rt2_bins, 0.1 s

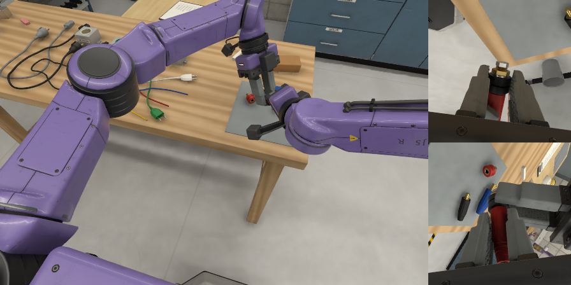R 567 -7 161, 79 29 -55, 25 66 71, 21. L 596 17 141, -26 -40 -88, 81 -59 3, 27. Camera 120 20 573, 56 16 -81, 28 -96 0

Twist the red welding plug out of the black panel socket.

0 128 127 128 120 118 142 255 128 128 128 128 128 128 208
